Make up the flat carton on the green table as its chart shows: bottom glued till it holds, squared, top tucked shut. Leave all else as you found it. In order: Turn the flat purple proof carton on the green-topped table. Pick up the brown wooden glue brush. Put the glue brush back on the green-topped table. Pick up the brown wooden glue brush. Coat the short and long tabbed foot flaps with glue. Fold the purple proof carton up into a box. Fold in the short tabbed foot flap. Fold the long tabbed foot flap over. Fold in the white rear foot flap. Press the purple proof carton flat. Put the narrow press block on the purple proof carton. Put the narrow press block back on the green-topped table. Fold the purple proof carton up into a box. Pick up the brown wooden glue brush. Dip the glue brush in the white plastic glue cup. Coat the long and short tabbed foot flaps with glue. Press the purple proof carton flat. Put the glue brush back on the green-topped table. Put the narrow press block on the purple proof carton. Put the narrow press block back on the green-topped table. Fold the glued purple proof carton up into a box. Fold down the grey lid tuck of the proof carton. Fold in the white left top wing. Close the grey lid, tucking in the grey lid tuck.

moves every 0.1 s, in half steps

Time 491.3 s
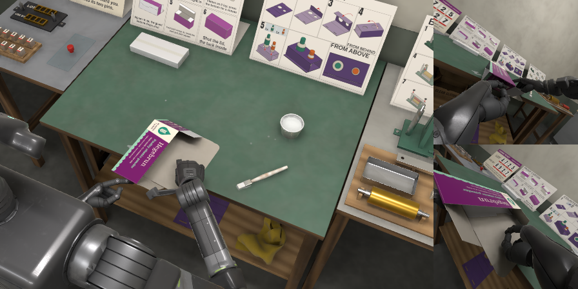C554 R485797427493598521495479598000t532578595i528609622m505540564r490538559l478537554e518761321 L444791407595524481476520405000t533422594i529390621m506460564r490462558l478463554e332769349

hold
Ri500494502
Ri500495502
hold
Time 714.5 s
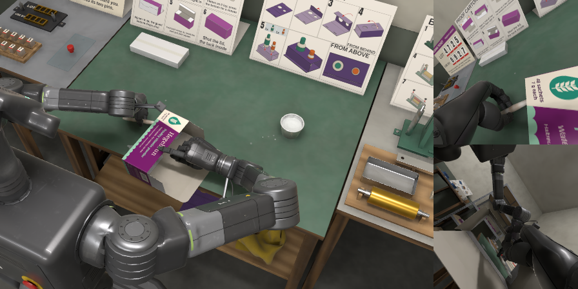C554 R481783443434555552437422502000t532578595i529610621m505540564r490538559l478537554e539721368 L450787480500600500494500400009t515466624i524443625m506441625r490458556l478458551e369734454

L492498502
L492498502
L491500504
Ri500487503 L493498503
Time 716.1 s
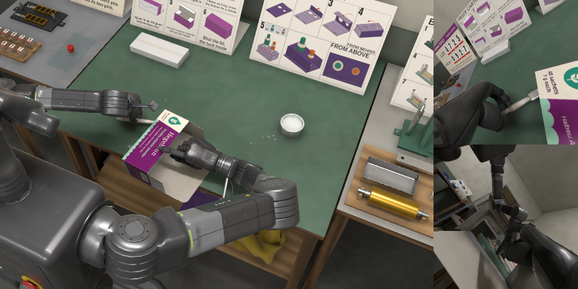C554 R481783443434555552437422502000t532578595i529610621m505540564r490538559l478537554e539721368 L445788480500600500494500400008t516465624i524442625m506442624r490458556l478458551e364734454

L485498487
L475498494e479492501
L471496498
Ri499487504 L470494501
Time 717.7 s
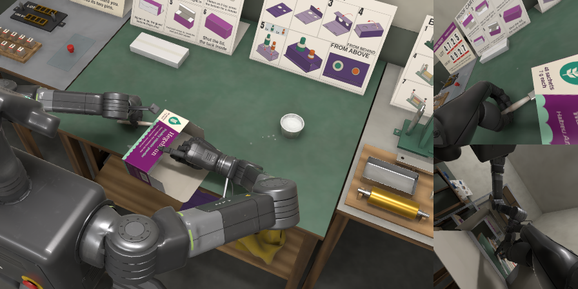C554 R481783443434555552437422502000t532578595i529610621m505540564r490538559l478537554e539721368 L446790480500600499494499400008t516465624i524442625m506442624r490458556l478458551e365734453

L505498506
L503496507
L502496508
L502496508
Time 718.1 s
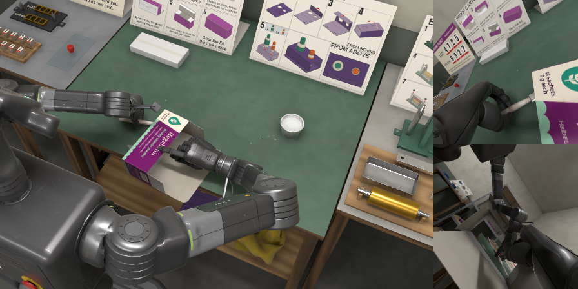C554 R481783443434555552437422502000t532578595i529610621m505540564r490538559l478537554e539721368 L447789481500600500494500400008t515465624i524442625m506442624r490458556l478458551e366734453

L504496505
L504496500
L505498496
L503498496
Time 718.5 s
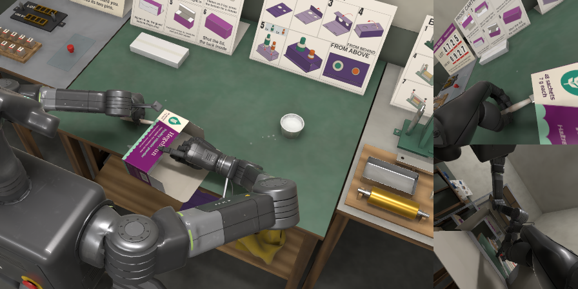C554 R481783443434555552437422502000t532578595i529610621m505540564r490538559l478537554e539721368 L448789481500600500494500400009t515465624i524442625m506441624r490458556l478458551e367734453

L505498496
L505498496
L505498496
L503498496
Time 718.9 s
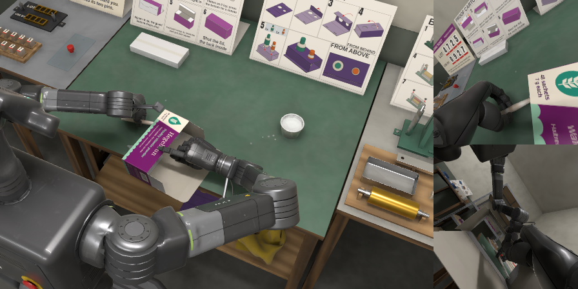C554 R481783443434555552437422502000t532578595i529610621m505540564r490538559l478537554e539721368 L449789481500600500494500400009t515465624i524442625m506441624r490458556l478458551e367734453

L503498496
L503498496
L503498496
L503498496
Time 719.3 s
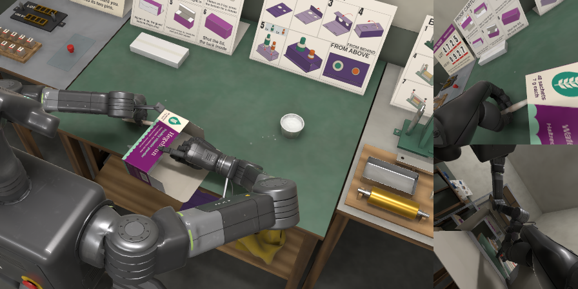C554 R481783443434555552437422502000t532578595i529610621m505540564r490538559l478537554e539721368 L449789480500600500494500400009t515465624i524442625m506441624r490458556l478458551e368734453

L505498496
hold
Ri500488504 L505498496
hold
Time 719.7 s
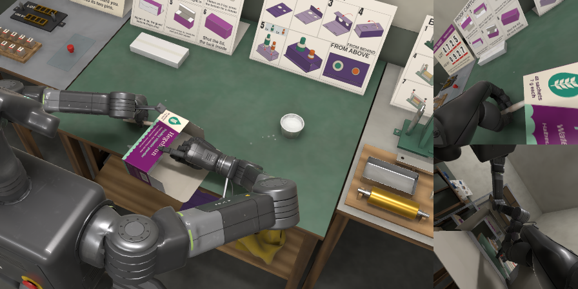C554 R481783443434555552437422502000t532578595i529610621m505540564r490538559l478537554e539721368 L450789480500600500494500400009t515465624i524442625m506441624r490458556l478458551e369735453

L505498496
L505498496
L505498496
L505498496
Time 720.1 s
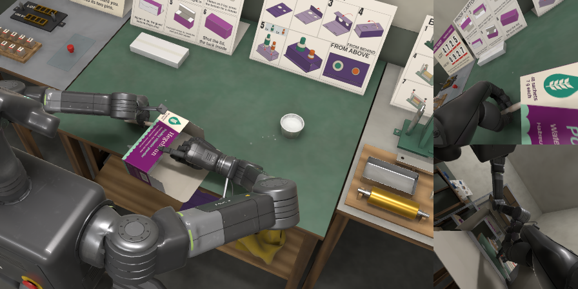C554 R481783443434555552437422502000t532578595i529610621m505540564r490538559l478537554e539721368 L451789479500600500494500400009t515465624i524442625m506441624r490458556l478458551e370735453

hold
L503498496
L503498496
Ri500487503 L505498496
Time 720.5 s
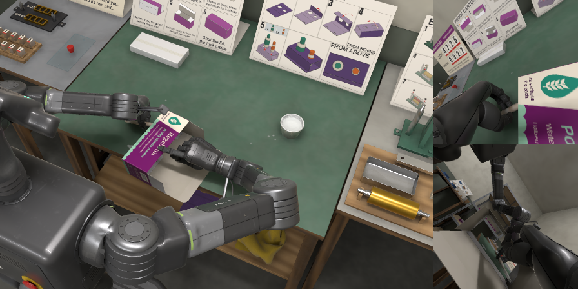C554 R481783443434555552437422502000t532578595i529610621m505540564r490538559l478537554e539721368 L452789478500600500494500400009t515465624i524442625m506441624r490458556l478458551e371735453

Le504494503
Lt503489497m499504499
hold
hold
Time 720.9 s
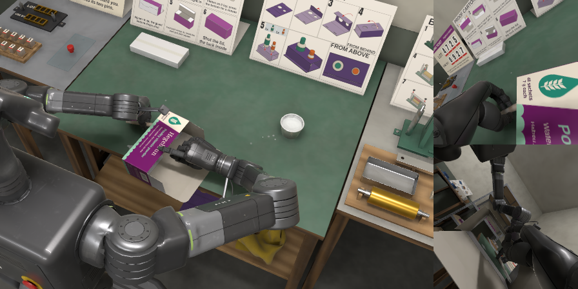C554 R481783443434555552437422502000t532578595i529610621m505540564r490538559l478537554e539721368 L452789478500600500494500400009t515465624i524442625m505441625r490458556l478458551e371734453

L496498495
L493500490
L491500486
L490500487
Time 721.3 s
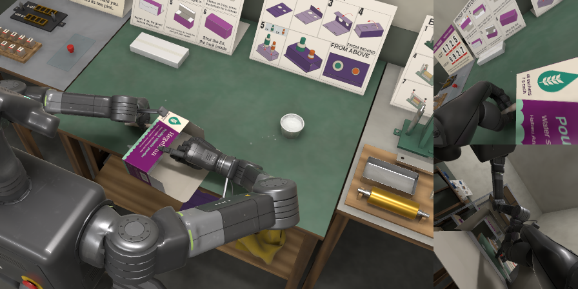C554 R481783443434555552437422502000t532578595i529610621m505540564r490538559l478537554e539721368 L452789477500600500494500400009t516465624i524442625m505441625r490458556l478458551e371735453

L480498494
L470496501
Ri500488504 L462494509
L460492510
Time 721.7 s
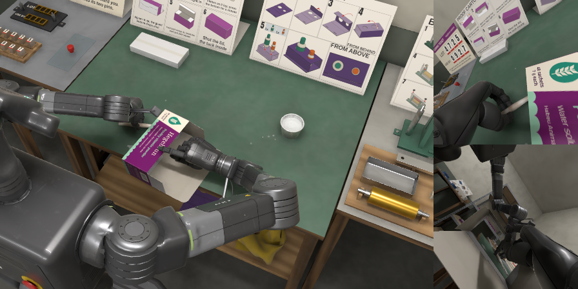C554 R481783443434555552437422502000t532578595i529610621m505540564r490538559l478537554e539721368 L446789477500600500494500400009t516465624i524442625m505442625r490458556l478458551e366735453

L460492510
L462492509
L474496506t501490497i498506498
hold
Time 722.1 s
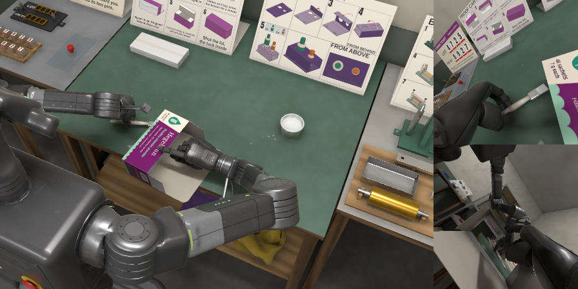C554 R481783443434555552437422502000t532578595i529610621m505540564r490538559l478537554e539721368 L440788479500600500494500400009t516465624i524442625m505442625r490458556l478458551e359734453

hold
hold
hold
L509496500
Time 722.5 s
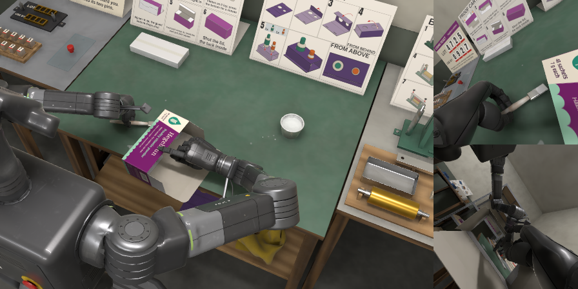C554 R481783443434555552437422502000t532578595i529610621m505540564r490538559l478537554e539721368 L440788479500600500494500400009t516465624i523442625m505442625r490458556l478458551e359734453

Ri499487504 L520496500e520494506
L529494500
L527494501t500490497
L517496503
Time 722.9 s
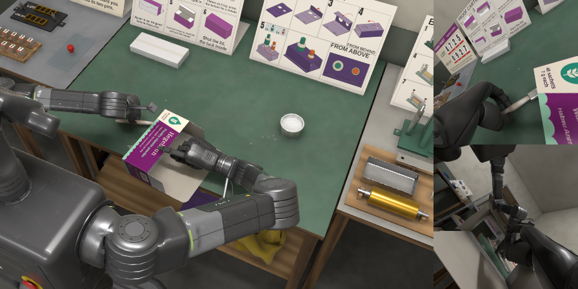C554 R481783443434555552437422502000t532578595i528610622m505540564r490538559l478537554e539721368 L445787479500600500494500400008t515465624i523442625m505442625r490458556l478458551e364733454

Ri500487503 L510496506
L503496507
Ri501487503 L504496509
L502496510
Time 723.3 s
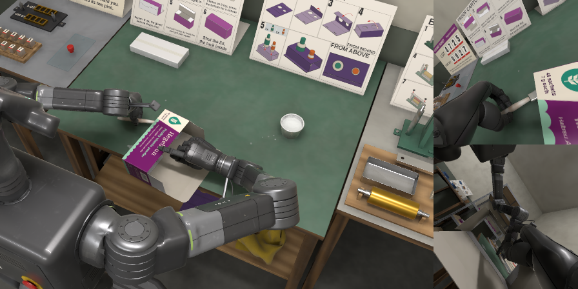C554 R480783443434555552437422502000t532578595i528609621m505540564r490538559l478537554e539721368 L446787481500600500494500400009t515465624i523442625m505441625r490458556l478458551e365733454

L503496507
L504496503
L504498498
L503498496
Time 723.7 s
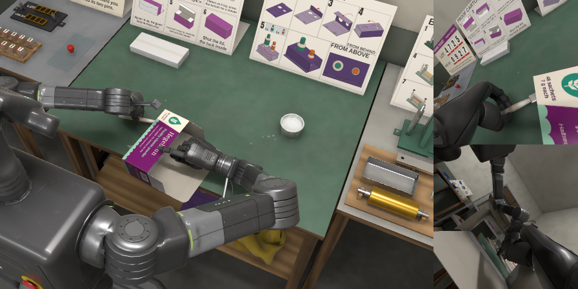C554 R481783443434555552437422502000t532578595i529609621m505540564r490538559l478537554e539721368 L447787481500600500494500400009t514465624i523442625m505441625r490458556l478458551e366733454

L503500496
L505500496
Ri501488504
L505498496
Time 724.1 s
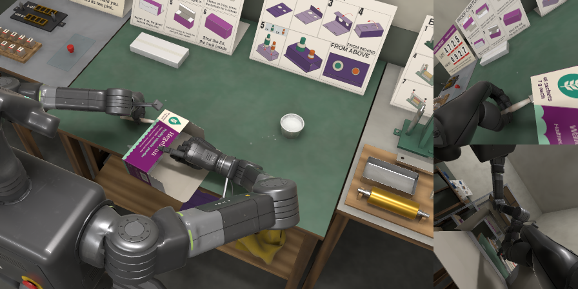C554 R481783443434555552437422502000t532578595i529610621m505540564r490538559l478537554e539721368 L448787481500600500494500400009t514465624i523442625m505441625r490458556l478458551e367733454

L505498496
L505498496
L503498496
L503498496
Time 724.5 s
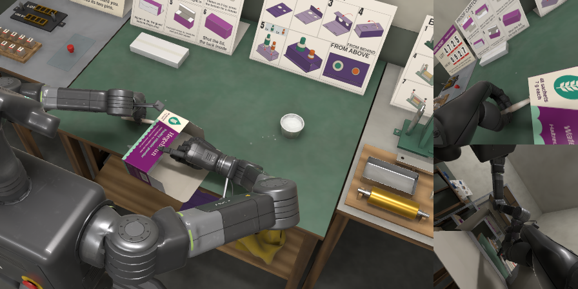C554 R481783443434555552437422502000t532578595i529610621m505540564r490538559l478537554e539721368 L449787480500600500494500400009t514465624i523442625m505441625r490458556l478458551e368733454

L505498496
Ri500487504 L505498496
L503498496
L503498496
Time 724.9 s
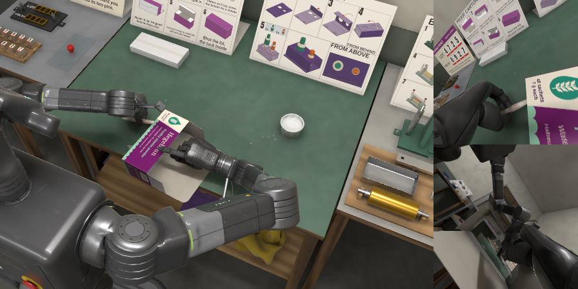C554 R481783443434555552437422502000t532578595i529610622m505540564r490538559l478537554e539721368 L450787480500600500494500400009t514465624i523442625m505441625r490458556l478458551e369733454

Ri499487503 L503498496
L505498496
L503498496
L505498496
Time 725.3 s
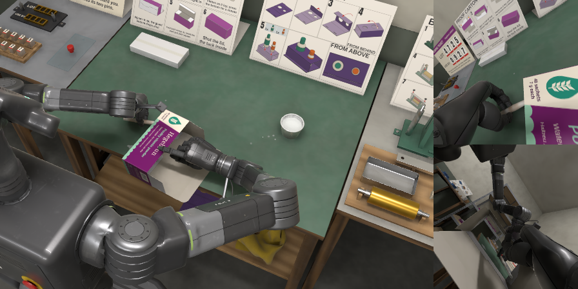C554 R481783443434555552437422502000t532578595i528610621m505540564r490538559l478537554e539721368 L451787479500600500494500400009t514465624i523442625m505441625r490458556l478458551e370734454

Lt502490497m500505498
L505498496
L503498496
L505498496
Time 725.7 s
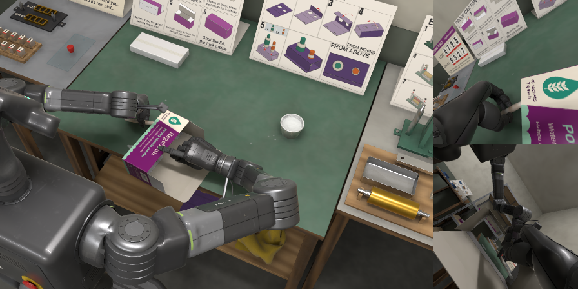C554 R481783443434555552437422502000t532578595i528610621m505540564r490538559l478537554e539721368 L452787478500600500494500400009t514465624i523442625m505441625r490458556l478458551e371734454

Ri501488504 L503498496
L498498492
L495500489
L491500486
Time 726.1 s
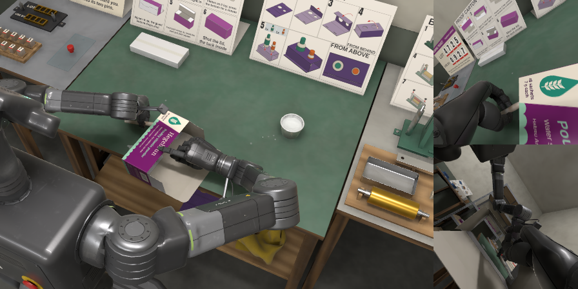C554 R481783443434555552437422502000t532578595i529610621m505540564r490538559l478537554e539721368 L452787477500600500494500400008t515465624i523442625m505441625r490458556l478458551e371734453

L490500487
L482494495
L475492508
L469488515
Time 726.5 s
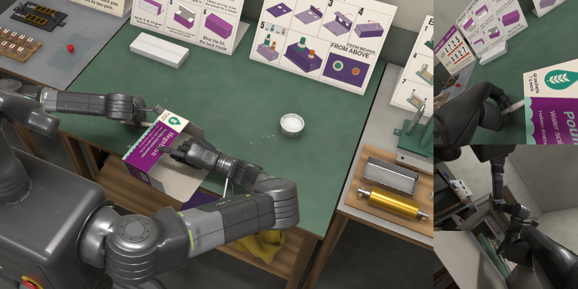C554 R481783443434555552437422502000t532578595i529610621m505540564r490538559l478537554e539721368 L449787477500600500494500400008t515465624i523442625m505441625r490458556l478458551e368734453

L470488516e472486507
L482490513e483486506
L494494512
L503496507
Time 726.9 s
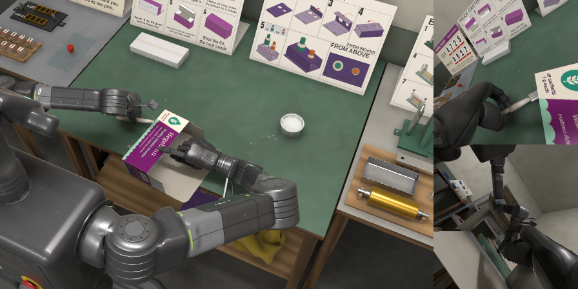C554 R481783443434555552437422502000t532578595i529610621m505540564r490538559l478537554e539721368 L446785480500600500494500400008t515465624i523442625m505441625r490458556l478458551e364732454

Ri499487503 L506496508
L504496509
L503498507
L504498503
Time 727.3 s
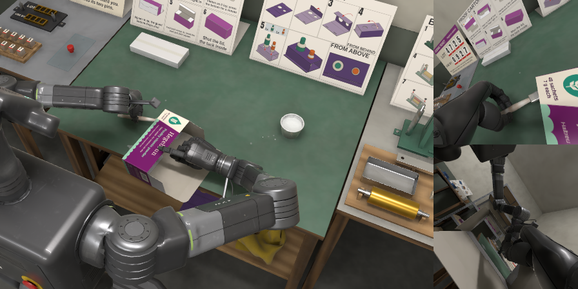C554 R480783443434555552437422502000t532578595i528609621m505540564r490538559l478537554e539721368 L447785481500600500494500400008t514465624i523442625m505441625r490458556l478458551e365732455

L504498498
L504498498
L503498496
L505498496
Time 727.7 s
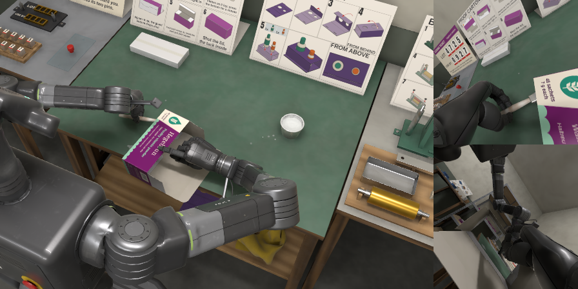C554 R480783443434555552437422502000t532578595i528609621m505540564r490538559l478537554e539721368 L448785481500600500494500400009t514465624i523442625m505441625r490458556l478458551e366732454

Ri501488504 L505498496
L505498496
L503498496
L503498496
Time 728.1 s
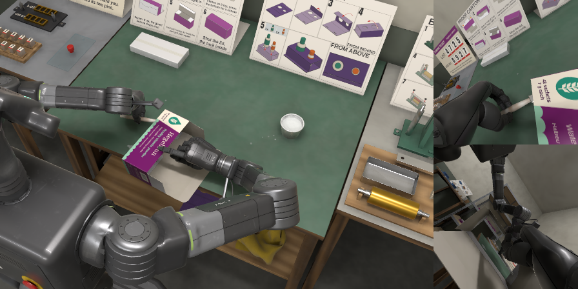C554 R481783443434555552437422502000t532578595i529610621m505540564r490538559l478537554e539721368 L449785480500600500494500400009t514465624i523442625m505441625r490458556l478458551e367732454

L503498496
L505498496
L505498496
L503498496
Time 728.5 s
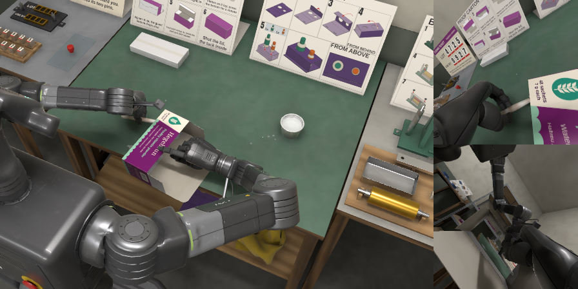C554 R481783443434555552437422502000t532578595i529610621m505540564r490538559l478537554e539721368 L450785479500600500494500400009t514465624i523442625m505441625r490458556l478458551e368732454

L503498496i500505498m500506497
L503498496
L503498496
L503498496
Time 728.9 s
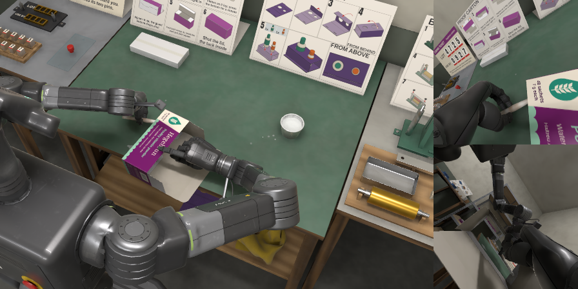C554 R481783443434555552437422502000t532578595i529610621m505540564r490538559l478537554e539721368 L450785479500600500494500400008t514466624i524443625m506442625r490458556l478458551e369733454

Ri500487503 L505498496
L505498496
L505498496
L503498496
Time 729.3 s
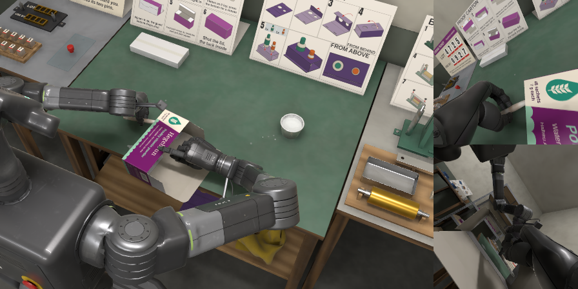C554 R481783443434555552437422502000t532578595i529610621m505540564r490538559l478537554e539721368 L451785478500600500494500400008t514466624i524443625m506442625r490458556l478458551e370733454

L505498496
L505498496
L505498496
L498500492
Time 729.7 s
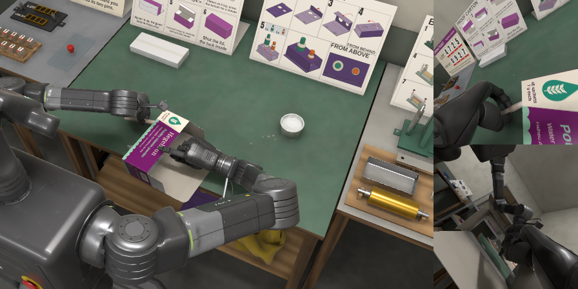C554 R481783443434555552437422502000t532578595i529610621m505540564r490538559l478537554e539721368 L452785478500600500494500400008t514466624i524443625m506442625r490458556l478458551e371733454

L494500487
L490500485
L490500487
Ri500488504 L480502496
